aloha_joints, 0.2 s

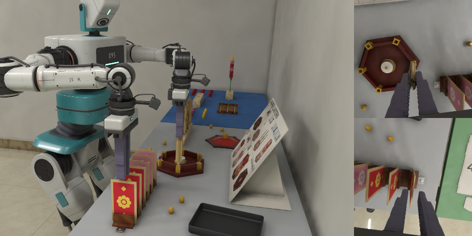R joints 91 72 -87 92 90 -94 9, 452 -449 161, 0 0 -100, 18 -98 0, 20. L joints 92 -8 -87 60 91 -93 -97, 481 -95 168, 0 0 -100, 25 -97 0, 13. Torso joints 314. Base. Camera 869 -1168 559, -33 90 -28, 93 36 3
[1.609, -0.147, -1.527, 1.048, 1.585, -1.626, -1.691, 0.10, 1.585, 1.264, -1.522, 1.608, 1.572, -1.633, 0.164, 0.16, 0.314, 0.000, 0.000, 0.000]

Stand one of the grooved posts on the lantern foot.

[1.606, -0.145, -1.579, 1.054, 1.608, -1.580, -1.689, 0.00, 1.588, 1.264, -1.524, 1.608, 1.573, -1.634, 0.164, 0.16, 0.314, 0.000, 0.000, 0.000]
